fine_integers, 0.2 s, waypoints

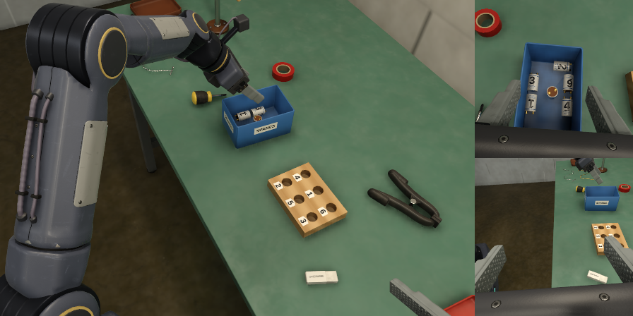R 363 -38 328, 6 92 -39, 100 -6 1, 110. L 601 487 153, 62 -13 -78, -21 -98 0, 73. Camera 152 -77 813, 37 49 -79, 82 -57 3
36299,-3801,32782,-15519,-14637,-10365,11000,60143,48743,15259,28812,-3100,10237,7261

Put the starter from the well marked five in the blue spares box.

36329,-3806,32776,-15518,-14637,-10381,11000,59240,48861,17043,28507,-3083,10719,10961
